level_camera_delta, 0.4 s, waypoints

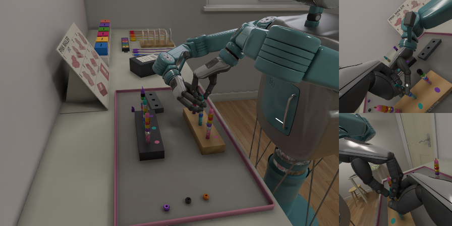R 123 427 727, 83 50 -27, -31 0 -95, 5, tips 15 36 124, 23 53 124, 6 58 125. L 121 393 730, -2 100 0, 99 1 17, 2, tips 15 -38 124, 24 -54 125, 6 -56 125. Base. Camera 547, 1 54 84, 100 -3 0

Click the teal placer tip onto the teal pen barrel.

R499500498500500500503t500498500i500502500m500502500 L504497497500497498498t501486495i498507498m500509497
